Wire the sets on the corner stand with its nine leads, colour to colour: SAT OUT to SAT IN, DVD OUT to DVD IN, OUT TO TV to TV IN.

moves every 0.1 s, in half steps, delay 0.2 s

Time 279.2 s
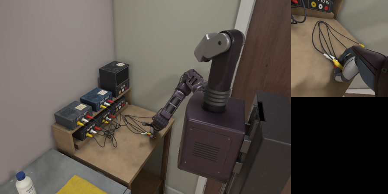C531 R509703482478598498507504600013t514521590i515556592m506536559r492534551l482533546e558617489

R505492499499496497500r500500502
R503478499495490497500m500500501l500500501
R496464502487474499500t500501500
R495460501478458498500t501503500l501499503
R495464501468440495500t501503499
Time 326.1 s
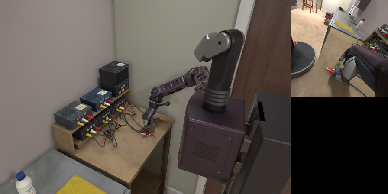C531 R509691484516597484427500432011t514523591i514557592m505537562r492535554l482533548e569612489

R499500497l501500501
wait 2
R501516498497496498500
R500534500492494493500
R500548500490492489500
R500554500490490489500
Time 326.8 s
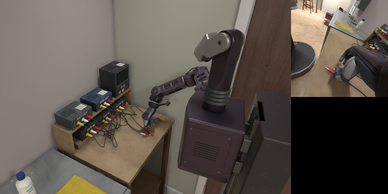C531 R509692484516597483427500432010t514523591i514556592m505537562r492534555l482533550e568613489

R500548500491492492500
R500536500496496495500
R501522498
R501514498
hold
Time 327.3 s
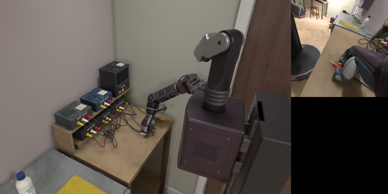C531 R510704484525594476432500427010t514523591i514556592m505537562r492534555l482533550e558623488

hold
hold
hold
hold
hold
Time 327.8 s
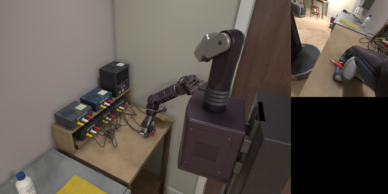C531 R510705484524594477432500427010t514523591i514556592m505537562r492534555l482533550e557624488

R501506498
Rr500501501
hold
hold
hold
R501506498503500502500
